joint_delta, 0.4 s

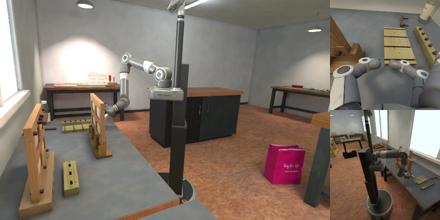R joints 27 68 20 125 -14 -66 81, 608 85 91, 75 40 -52, 48 -87 2, 17, tips 0 -21 158, 30 124 157, 0 19 160, -30 124 157. Torso joints 940. Base. Camera -64 1630 567, 6 -97 -22, -100 -7 5

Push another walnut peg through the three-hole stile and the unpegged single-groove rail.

R437396463413424830517501t500500500i500500500m500500499r500500500 B500500500
